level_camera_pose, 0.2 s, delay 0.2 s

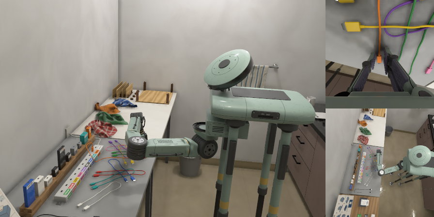R -91 893 1789, 14 99 4, -26 0 96, 21. Base. Camera 1734, 1 31 95, 100 -4 0
R477723697514599504474500596021 B500500500

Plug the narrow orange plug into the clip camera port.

R477723697514599504474500596000
